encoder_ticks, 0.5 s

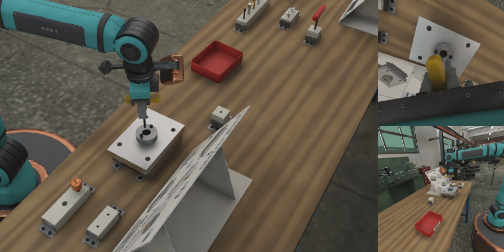R joints -39 -7 101 0 86 -19, 465 334 171, 0 0 -100, -85 53 0, 17. Camera 1228 -81 1041, -55 41 -73, 58 82 2
1599,1968,3193,2050,3030,1835,17

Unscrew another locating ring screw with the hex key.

1565,1974,3184,2048,3031,2614,1
